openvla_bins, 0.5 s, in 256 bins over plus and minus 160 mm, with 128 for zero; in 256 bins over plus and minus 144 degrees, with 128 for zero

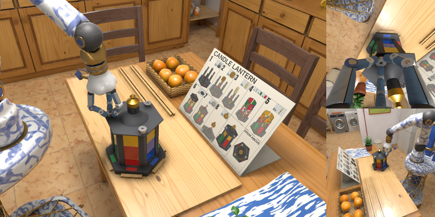R -171 10 893, 10 79 60, 87 -37 34, 17, tips 0 -15 144, 16 6 145, -15 9 145. Base. Camera 763, 3 -79 -61

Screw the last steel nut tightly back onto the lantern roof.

128 128 128 134 170 159 4 128 129 127 127 129 127 129 128 127 128 128 128
